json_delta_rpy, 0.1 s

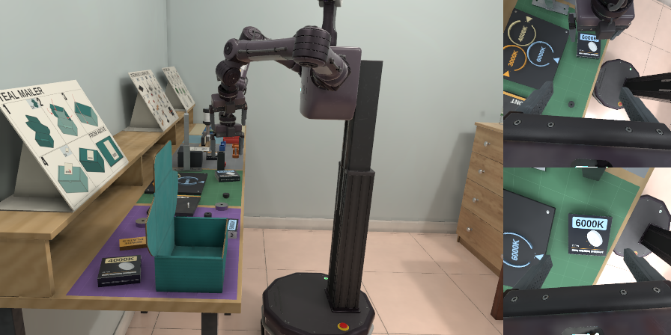R 436 13 114, -1 0 -100, -91 -41 1, 110. L 427 178 265, 0 -47 -88, -96 -23 12, 102. Base. Camera 370 1581 504, -2 -96 -28, -100 1 3

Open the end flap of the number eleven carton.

{"right": {"position": {"x": 0.3, "y": -1.7, "z": -6.5}, "rotation": {"roll": -0.1, "pitch": 0.0, "yaw": -2.1}}, "left": {"position": {"x": 5.3, "y": -15.7, "z": 8.9}, "rotation": {"roll": -3.2, "pitch": -2.3, "yaw": -2.8}}}
